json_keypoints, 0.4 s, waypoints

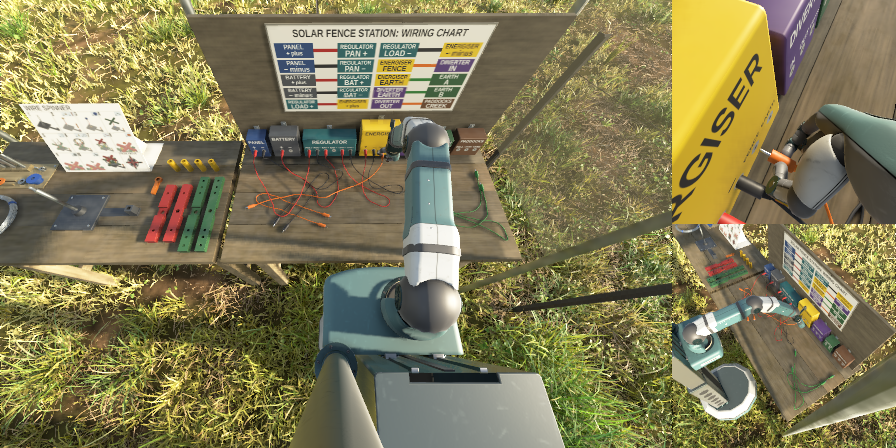R 769 -42 69, 43 55 -71, 0 -79 -61, 1, tips 18 35 106, 19 56 107, 6 45 62. Base. Head 0 64. Camera 2 173 896, 44 0 -90, 0 -100 0
{"arm": {"points": [717.6, -107.9, 154.5, 769.1, -33.3, 75.1, 769.1, -49.8, 62.4], "thumb": [18.4, 34.9, 105.9], "index": [18.6, 56.5, 107.4], "middle": [6.2, 45.0, 62.3]}, "base": [0.0, 0.0, 0.000], "head": [0.001, 1.116]}

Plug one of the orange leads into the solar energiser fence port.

{"arm": {"points": [719.7, -106.7, 151.1, 770.4, -32.5, 71.0, 769.9, -48.2, 58.6], "thumb": [18.3, 43.8, 101.0], "index": [20.7, 45.5, 101.5], "middle": [6.2, 45.5, 60.8]}}
